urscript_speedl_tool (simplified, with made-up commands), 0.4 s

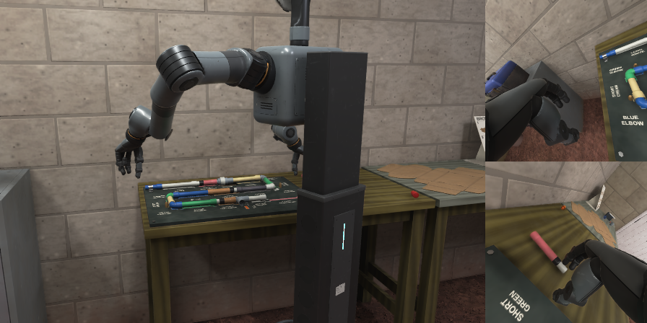R 273 466 1800, 0 100 1, 89 0 45, 54, tips 17 11 124, 27 82 125, 6 82 125, -13 40 66. L -380 359 1369, -1 100 -1, 73 0 -68, 56, tips 16 -11 123, 27 -83 124, 6 -83 124, -13 -40 67. Base. Camera 543, 0 23 97, 100 0 0

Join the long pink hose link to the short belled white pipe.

right: speedl(in_tool([0.047, 0.131, 0.010, -0.02, -0.02, 0.58]), a=5)
right: rq_move(111)
right: set_thumb([0.000, 0.000, 0.000])
right: set_index([0.000, 0.000, 0.000])
right: set_middle([0.000, 0.000, 0.000])
right: set_ring([0.000, 0.000, 0.000])
left: speedl(in_tool([0.000, 0.000, 0.000, 0.00, 0.00, 0.00]), a=5)
left: rq_move(105)
left: set_thumb([0.000, 0.000, 0.000])
left: set_index([0.000, 0.000, 0.000])
left: set_middle([0.000, 0.000, 0.000])
left: set_ring([0.000, 0.000, 0.000])
set_base([0.000, 0.000, 0.000])
